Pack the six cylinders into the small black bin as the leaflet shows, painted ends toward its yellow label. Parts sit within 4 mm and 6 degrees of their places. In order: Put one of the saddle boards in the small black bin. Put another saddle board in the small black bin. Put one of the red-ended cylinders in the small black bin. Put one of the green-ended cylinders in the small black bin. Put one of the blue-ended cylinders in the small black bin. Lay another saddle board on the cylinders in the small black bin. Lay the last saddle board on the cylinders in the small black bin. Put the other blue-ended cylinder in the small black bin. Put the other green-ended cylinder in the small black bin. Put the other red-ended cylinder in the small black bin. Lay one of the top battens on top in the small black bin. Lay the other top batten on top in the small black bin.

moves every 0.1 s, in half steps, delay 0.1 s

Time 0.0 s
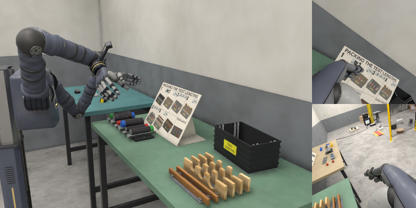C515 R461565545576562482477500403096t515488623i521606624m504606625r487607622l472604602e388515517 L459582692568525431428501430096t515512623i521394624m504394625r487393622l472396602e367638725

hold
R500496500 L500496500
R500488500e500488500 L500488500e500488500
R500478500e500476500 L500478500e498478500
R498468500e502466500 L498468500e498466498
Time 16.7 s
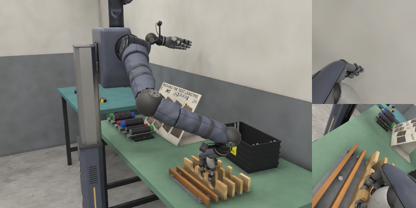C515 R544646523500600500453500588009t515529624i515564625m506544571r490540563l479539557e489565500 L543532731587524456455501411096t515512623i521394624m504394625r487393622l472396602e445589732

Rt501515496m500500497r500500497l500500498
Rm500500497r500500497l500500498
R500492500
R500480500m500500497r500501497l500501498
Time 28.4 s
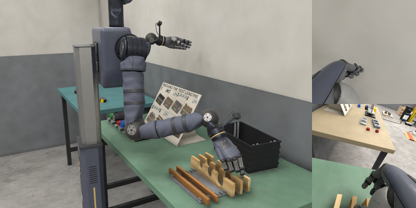C515 R571634507533594506520500402021t515522624i515572626m506543574r490540566l479539560e473607550 L543532731587524456455501411096t515512623i521394624m504394625r487393622l472396602e445588732

R498498502 B473499535
R492496502 L486496501 B462498551
R488494501 B455498560
B453497562
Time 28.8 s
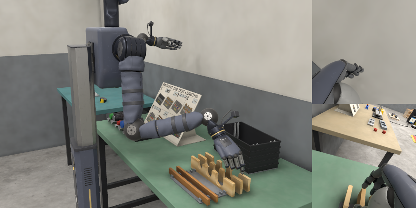C515 R573634518532594510529500404021t515522624i515572626m506543574r490540566l479539560e470607551 L524532737590525464463500407096t515512623i521394624m504394625r487393622l472396602e425588728

R502500500 L500498498500498500500 B456498558
B465498546
R506506499 L512502499 B478499529
B491500511
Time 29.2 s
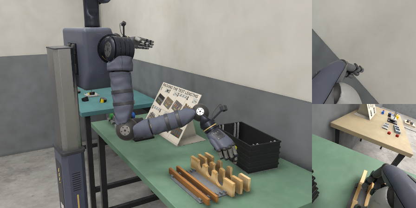C515 R569633534531594515545500411021t515522624i515572626m506543574r490540566l479539560e465607550 L482531742595524481480501402096t515512623i521394624m504394625r487393622l472396602e389588717

R504504499 L513504503
hold
R502500500
hold
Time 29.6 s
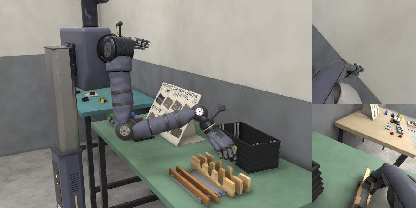C515 R570634536530594516547500412021t515522624i515572626m506543574r490540566l479539560e463607549 L480532742595524483482500402096t515512623i521394624m504394625r487393622l472396602e386588715

hold
hold
hold
hold
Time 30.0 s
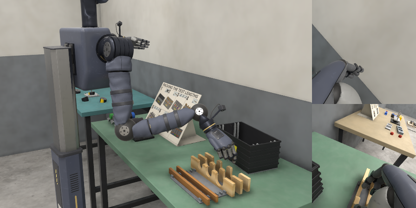C515 R569633535530594516547500412021t515522624i515572626m506543574r490540566l479539560e464607549 L479532742596524483482501402096t515512623i521394624m504394625r487393622l472396602e386588715

hold
R500504502e501498494
R501512504e499496488
R501526504e496496480
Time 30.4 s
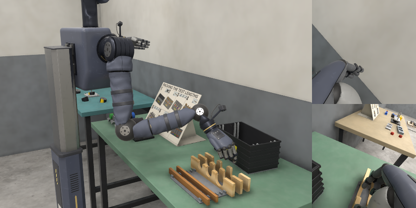C515 R570634536530594516547500412021t515522624i515572626m506543574r490540566l479539560e464607549 L480532742595524483482501402096t515512623i521394624m504394625r487393622l472396602e386588715

R500538502e493498487
R500544502e494500499
R500542500e495502505
R498530500e497502505
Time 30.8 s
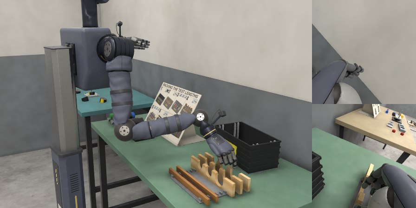C515 R570641536530594516547500412021t515522624i515572626m506543574r490540566l479539560e463606547 L480532742595524483482501402096t515512623i521394624m504394625r487393622l472396602e386588715

R498518500e498500502
R500510500
R500504500
hold
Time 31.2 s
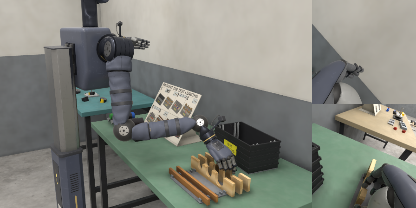C515 R570646536530594516547500412021t515522624i515572626m506543574r490540566l479539560e462607547 L480532742595524483482501402096t515512623i521394624m504394625r487393622l472396602e386588715

Rt501504500i500495500
Rt500512500i500487500
Ri500487500
Rt500510500i500495499
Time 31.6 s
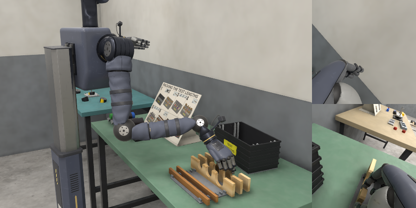C515 R570646536530594516547500412011t515528624i515565626m506543574r490540566l479539560e462607547 L480532742595524483482501402096t515512623i521394624m504394625r487393622l472396602e386588715

Rt501502499i501495498m500500499
Rt501508497i502489496m500500497r500500497l500500497
Rt502512495i503483494
Ri502485495m500500497r500500497l501500497
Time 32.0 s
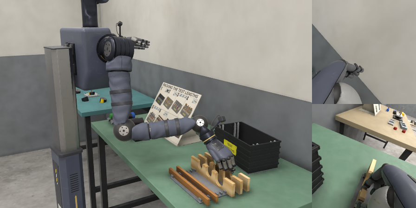C515 R570646536530594516547500412010t515529624i515564625m507544573r490540564l479539558e462607547 L480532742595524483482501402096t515512623i521394624m504394625r487393622l472396602e386588715

Rt501516495i502484495m500500497r500500497l501501498
Rm500500497l501501498
Rm500500497r500500497l500500498
Rm500500497r500500497l500500498
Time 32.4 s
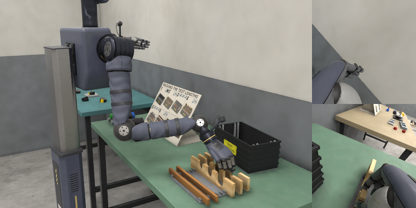C515 R570646536530594516547500412009t515529624i515563625m507544569r490541561l479540555e462607547 L480532742595524483482501402096t515512623i521394624m504394625r487393622l472396602e386588715

hold
R500498500m500500497r500501497l500501498
R500488500
R500472500m500500497l500501498
R500448500
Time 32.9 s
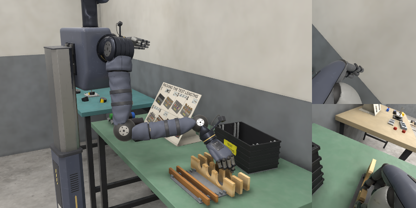C515 R570644536530594516547500412010t515529624i515563625m507544565r490541557l478541552e462606547 L480532742595524483482501402096t515512623i521394624m504394625r487393622l472396602e386588715

R500426502m500501498r500501499
R506410507500502500500e526496490
R516402517e544494494
R533400538500502500500e570492509
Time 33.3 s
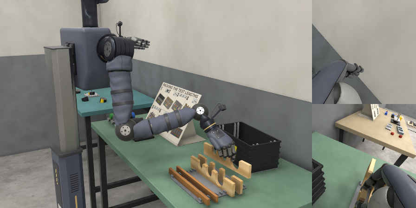C515 R570631537531594515546499411010t514529624i515563625m507545563r490542556l478541551e465606546 L480532742596524483482501402096t515512623i521394624m504394625r487393622l472396602e386589715

R552406558498504500500e590488527
R566422577498506498500e602482543
R575440590498506498500
R578466593496506499500
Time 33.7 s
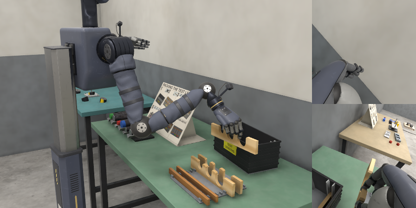C515 R580611549532594513544498410010t514529624i515563625m507545563r490542556l478541551e483603551 L480532742596524483482501402096t515512623i521394624m504394625r487393622l472396602e386588715

R580486595496506499500t503516495r499501499
R579500595498506498500
R579504595498506498500e567460569
R573506588498504498500e561456562
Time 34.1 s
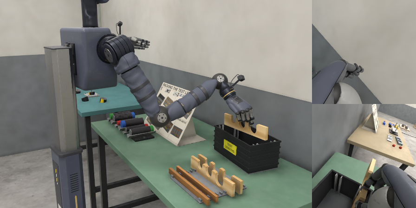C515 R597607569533594509539495408010t515529624i515563625m507545563r490543556l478541551e501597567 L480532742595524483482501402096t515512623i521394624m504394625r487393622l472396602e386588715

R564506576498504498500
R545504554
R525504531500502498500
R509504512
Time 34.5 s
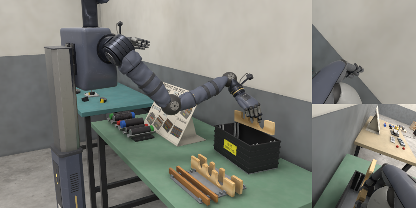C515 R611608585533594506536493407010t515529624i515563625m507545563r490543556l478541551e512588579 L480532742595524483482501402096t515512623i521394624m504394625r487393622l472396602e386589715

R501502504
hold
hold
hold
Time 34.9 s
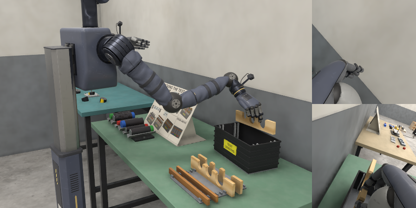C515 R612609586534594506536493407010t515529624i515563625m507545563r490543556l478541551e513587580 L480532742595524483482501402096t515512623i521394624m504394625r487393622l472396602e386589715

R500504498
R502508498
R502510498500500502500
R500510500
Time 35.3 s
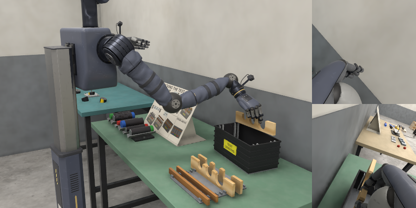C515 R612610586534594506536493407010t515529624i515563625m507545563r490543556l478541551e513587580 L480532742595524483482501402096t515512623i521394624m504394625r487393622l472396602e386589715

R500512500
R498512500
R497508505
R496506509
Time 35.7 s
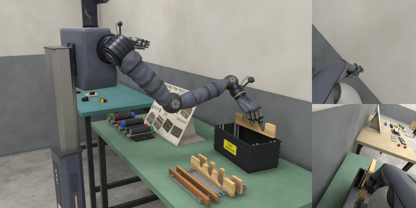C515 R612613587533594506536493407010t515529624i515563625m507545563r490543556l478541551e512587580 L480532742595524483482501402096t515512623i521394624m504394625r487393622l472396602e386589715

R497506507502500500500
R498510502504500501500
R500510502507500503500
R500510502507500503500
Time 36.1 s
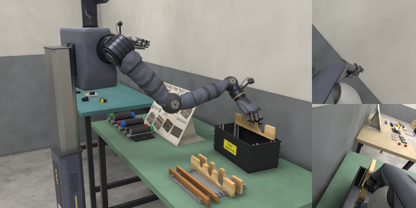C515 R612615586533594508535496407009t515530623i515564626m507545563r490543556l478541551e512587580 L480532742595524483482501402096t515512623i521394624m504394625r487393622l472396602e386589715

R500508502507500503500
R498510500507500503500t501514497
R500512500
R500514500
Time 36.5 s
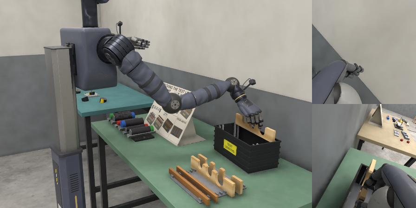C515 R612616586531594511535499406009t515530624i515564626m507545563r490543556l478541551e512587580 L480532742595524483482501402096t515512623i521394624m504394625r487393622l472396602e386589715

R500510500
hold
hold
hold
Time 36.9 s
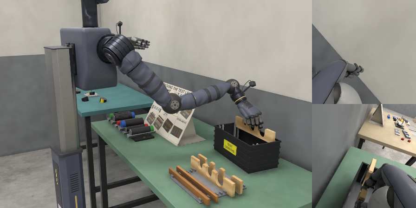C515 R613618586531594511535500406010t515529624i515564626m507545563r490543556l478541551e512587580 L480532742595524483482501402096t515512623i521394624m504394625r487393622l472396602e386589715

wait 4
R498498498
hold
R500498500
hold
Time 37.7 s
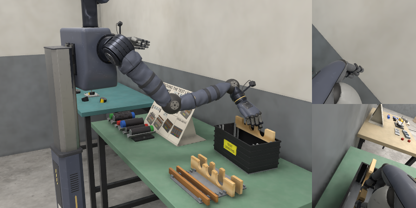C515 R612618586531594511535500406010t515529624i515563626m507545563r490543556l478541551e512588580 L480532742595524483482501402096t515512623i521394624m504394625r487393622l472396602e386589715

R500504500
R500516500
R500534500
R500552500t502516495
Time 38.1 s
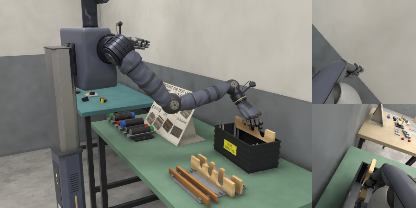C515 R613619586531594512535500406010t515529624i515563626m507545563r490543556l478541551e512588580 L480532742595524483482501402096t515512623i521394624m504394625r487393622l472396602e386589715

R500564500
R498570500
R498570500
R498568500
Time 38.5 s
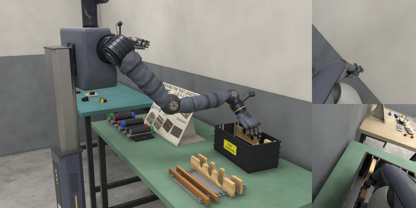C515 R613632586531594511535500406009t515530624i515564626m507545563r490543556l478541551e511589580 L480532742595524483482501402096t515512623i521394624m504394625r487393622l472396602e386589715

R500558500
R500542500
R500522500
hold
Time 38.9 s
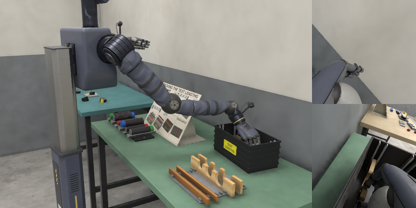C515 R613645586531594511535500406009t515530624i515564626m507545563r490543556l478541551e512588581 L480532742595524483482501402096t515512623i521394624m504394625r487393622l472396602e386589715

R500500500
hold
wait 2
Rt501512497i502488497
R500496500t501504499i501496499
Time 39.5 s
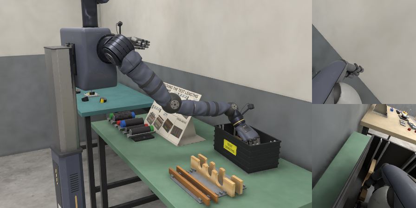C515 R613646586531594511535500406010t515530624i515564626m507545563r490543556l478541551e512587581 L480532742595524483482501402096t515512623i521394624m504394625r487393622l472396602e386589715

Rt500499500i500501500
Rt500498500i500502500
Rt500497500i500503500
Rt500496500i500504500
Rt500495500i500505500m500499505r500499504l500499502
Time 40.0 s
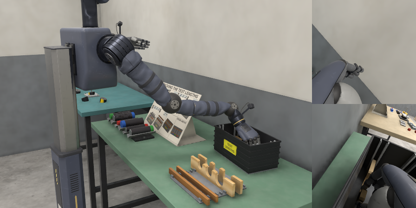C515 R613646586531594512535500406013t515527624i515566626m507545563r490543556l478541551e512587581 L480532742595524483482501402096t515512623i521394624m504394625r487393622l472396602e386589715

Rt500497500m500498507l501498505
Rm500498508r500498507l500499504
R498498500m499500506r500500504
R498484500m499501504r500500503l500500502
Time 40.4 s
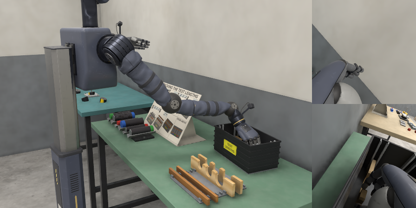C515 R613646586531594512535500406019t515523624i515571626m507543570r490541561l478540556e512588581 L480532742595524483482501402096t515512623i521394624m504394625r487393622l472396602e386589715

R500466500i500499500m500500502r500500502
R500434500m500500502r500500502
R500406498r500500502l501500502
R500386498r500500502e507496492
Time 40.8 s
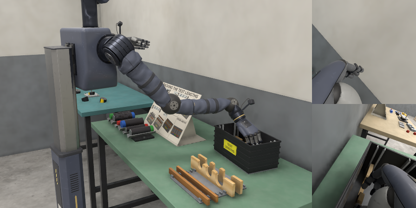C515 R613638586531594512535500406019t515523624i515571626m506543573r490541564l478540557e511588580 L480532742595524483482501402096t515512623i521394624m504394625r487393622l472396602e386589715

R500378500
R500382500r500499501l500499501
R502394500
R502422500
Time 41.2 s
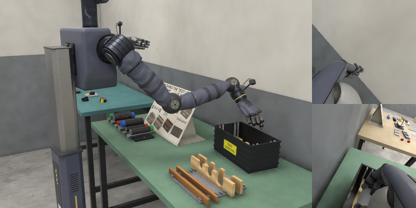C515 R612613586531594512535500406019t515523624i515571626m506543574r490541566l479539559e513587580 L480532742596524483482501402096t515512623i521394624m504394625r487393622l472396602e386589715

R500452500
R500478500
hold
hold
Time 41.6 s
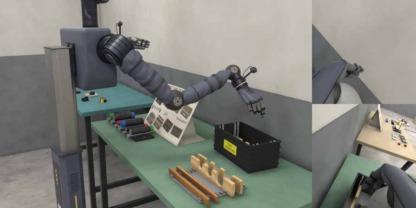C515 R613601586531594512535500406019t515523624i515571626m506543574r490540566l478539559e516584581 L480532742595524483482501402096t515512623i521394624m504394625r487393622l472396602e386589715

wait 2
Rt500496501i500505501m500500505
Rt500486502i500514501m499505522
Rt500474500i503524500m498527543
Rt501473499i507527498m498551545
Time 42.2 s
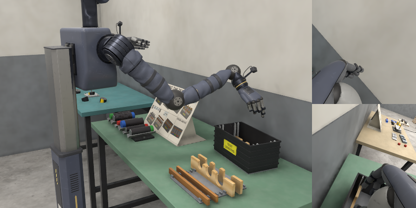C515 R613601586531594512535500406032t515515626i515580627m506544588r490540566l478539559e516584581 L480532742595524483482501402096t515512623i521394624m504394625r487393622l472396602e386588715

Rt501478497i506521497m500552529
Ri506511498m502534508
Ri503504499m502519500
Rm501510499
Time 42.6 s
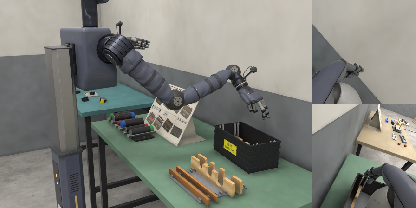C515 R613601586531594512535500406096t515489623i523605624m505598626r490540566l478539559e516584581 L480532742595524483482501402096t515512623i521394624m504394625r487393622l472396602e386588715

R500498500t500504501i500494501m501496499
R500484500t500511501i500488501m500489499
R500464500t500514501i500487501m500489500
R500434500t500512500i500489500m500488500
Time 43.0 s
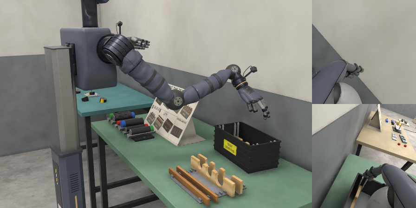C515 R613600586531594512535500406090t515493624i523599626m506598625r490540566l478539559e516583581 L480532742595524483482501402096t515512623i521394624m504394625r487393622l472396602e386589715

R498410500500498500500t499511500i500489500m500488500
R496398501500492500500t499512500i500489500m500488500
R492404502500484500500t500513500i500489500m500488500e525472492
R483428508502464498500t500511500i500490500m500495500e507496476
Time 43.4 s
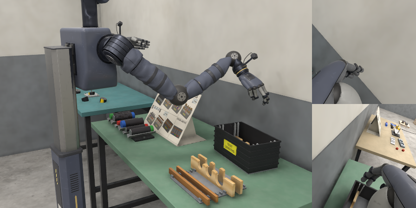C515 R612583586531594512538500407060t515508625i524584626m506584625r490540566l478539559e520578582 L480532742595524483482501402096t515512623i521394624m504394625r487393622l472396602e386588715

R474456512503446493500t500503500i500495500m500495500
R465480516502436491500t500502500i500497500m500497500
R461494519500432490500i500498500m500498500
R458500522499432488500t501507499i500495499m500497499r500500498l501501499
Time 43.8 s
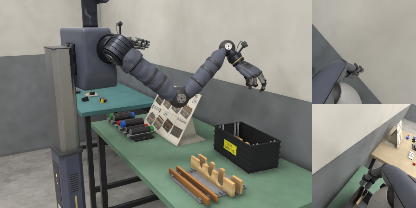C515 R607572589528593524567498426044t515517625i524576626m506576625r490540566l478539559e519581576 L480532742595524483482501402096t515512623i521394624m504394625r487393622l472396602e386588715

R454500525499432486500t500502500i500498500m500499500r501500500l501500500
R451500527497432486500i500501500
R447500530497432484500r500500501l500500501
R444500533496432482500
